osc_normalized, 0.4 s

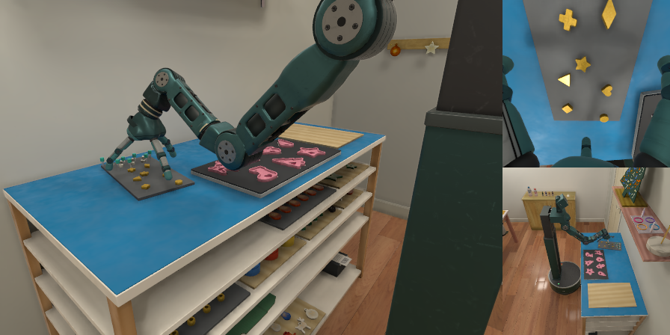R 594 84 819, 0 0 -100, -64 -77 0, 148, tips 0 -109 136, 94 55 138, -94 55 138. Base. Camera -139 509 1115, 61 -71 -34, -76 -65 -1

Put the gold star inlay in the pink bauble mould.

[0.001, -0.006, -0.082, 0.000, 0.000, 0.000, -1.00, 0.000, 0.000, 0.000, 0.000, 0.000, 0.000, 0.000, 0.000, 0.000, 0.000, 0.000, 0.000]
